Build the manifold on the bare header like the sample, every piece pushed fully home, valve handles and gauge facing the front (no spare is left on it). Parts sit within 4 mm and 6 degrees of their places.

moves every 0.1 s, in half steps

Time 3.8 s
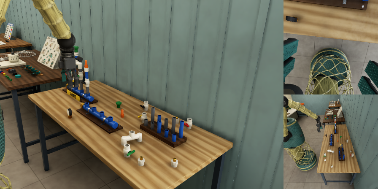C521 R405607561500600500552500415112e393472469

hold
B502500505
B507500518
B513500535
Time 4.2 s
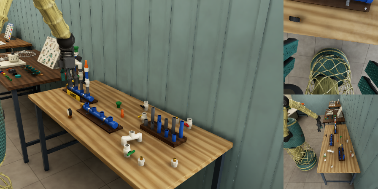C521 R403607565500600500555500417112e394472472

R501502504 B518501549
R498502504 B522501559
R497500502 B524501564
B524501564
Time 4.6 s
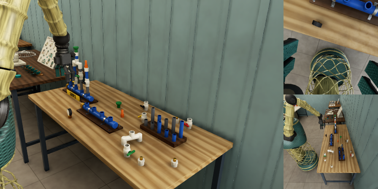C521 R390607586500600500570500428112e398472491

B521501559
B518501549
B513501534
B507500517
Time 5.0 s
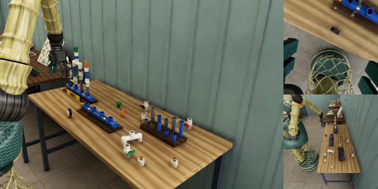C521 R379607600500600499578500438112e399472508

R502498496
R502498496
hold
hold
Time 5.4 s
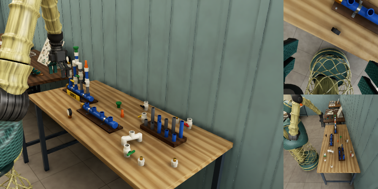C521 R379607600500600499579500438112e399472509

hold
hold
R494488499503498498500
R487474502508498497500
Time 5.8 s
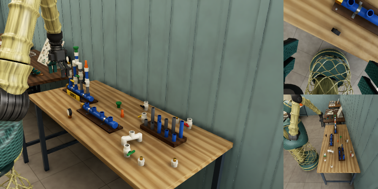C521 R378606600501600501579500439112e398471508

R473448504514496495500
R465426505520492494500e472470439
R455408505524490493500e503472427
R449396506529490492500e535478427
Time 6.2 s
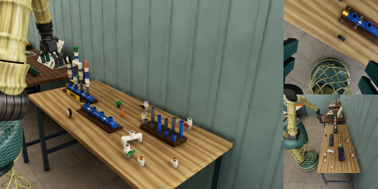C521 R370588601505598517583506444112e394466496

R451396507529490492500e545486435
R453402506526490492500e542492449
R459420507522492492500e542498466
R467436506517494496500e540502480
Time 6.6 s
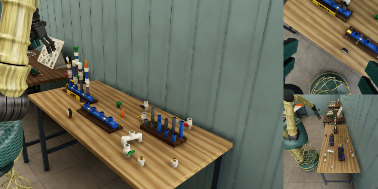C521 R360568602509593536587510451112e403464484

R479460505510496498500e529504490
R488476504507498500500e519502496
R494488502504498499500e510500498
hold
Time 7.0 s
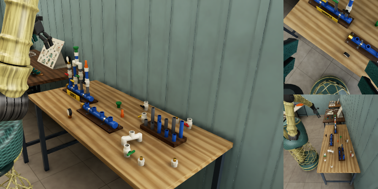C521 R358564602510591540588511453112e408464483

hold
hold
R503490498496500501500e530510508
R514478495492502503500e566522515
R546480485491504504500e602534510
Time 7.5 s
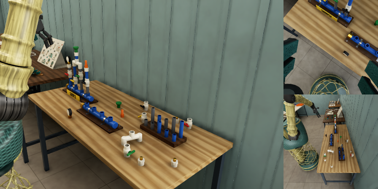C521 R359561602509592538587511452112e415466484

R577490474492504503500e607534489
R598506466493504505500e594528467
R609520461491504504500e583526455
R611530460491506504500e580530454
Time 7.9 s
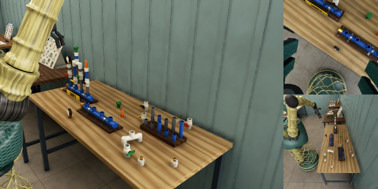C521 R379562595507595532586511449112e436473478

R614536460492508503500e577532454
R615536462492506503500e572534453
R612534461490506502500e567538453
R611536460490506502500e565540453
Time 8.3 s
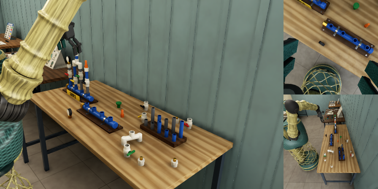C521 R404570586505597526583510445112e453481468

R612536461491506501500e564540451
R614536460491508501500e559540452
R614536460491508501500e554542451
R612534461491506501500e549542451
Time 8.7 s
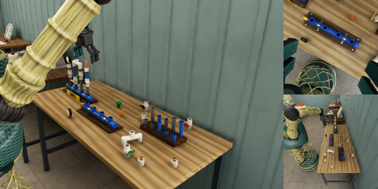C521 R429578578504598519580509440112e467491457

R612534461491506501500e546542454
R612536461491506501500e543544456
R612536461491506501500e539544458
R614534460491508501500e536542461
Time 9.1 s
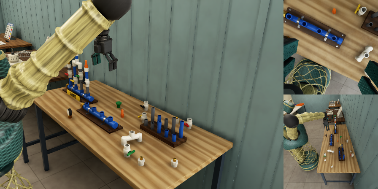C521 R454586569502599513577507437112e477501446

R615534462491508501500e532540466
R613534463491506501500e529540468
R613534463490506500500e525540473
R612534461490508500500e523538477
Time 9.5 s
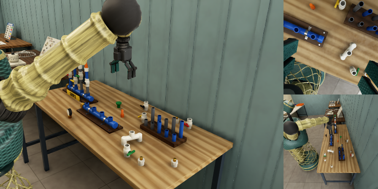C521 R479593560501600507574504432112e485511438

R612534461490508500500e522536480
R613534463493506500500e520534484
R613536463493506500500e519532485
R607538465494506499500e519534485
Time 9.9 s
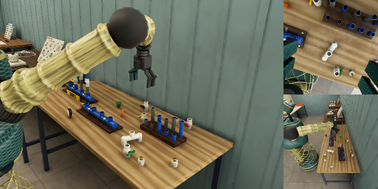C521 R504602551499600500570501429112e490520434

R598538469498506497500e510520490
R578540475501506497500e505512494
R556534483501504497500e506512498
R532528490e507512500
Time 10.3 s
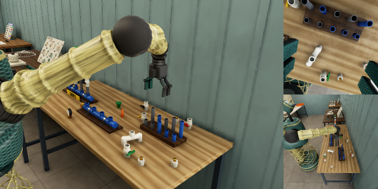C521 R521611545499600500567501426112e492525432

R515520497501502497500
hold
R498500501
hold
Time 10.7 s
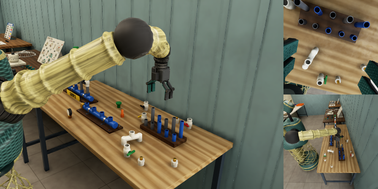C521 R523613545500600500567500426112e493526432

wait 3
R498498501
hold
R498498501
hold
hold
R503502501500498500460
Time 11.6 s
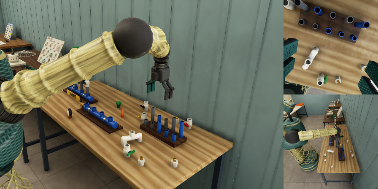C521 R523613545500600500567500426112e493525432

R507512500500496500460
R516538499500494500460
R523566498500492500460e516528513
R529590499500490500460e521538517
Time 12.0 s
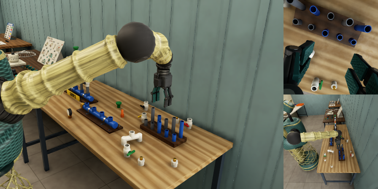C521 R528624545500600500571500429061e495529434

R530604498500486500468e525544522
R529606497500486500500e524546525
R525598497502488499500e520542522
R520582498502490499500e516536520
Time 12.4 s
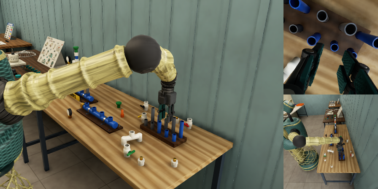C521 R534647544499600500577500437037e500538439

R514562500501492497500e513528515
R508542502501494497500
R503524501
R500510500500498500500
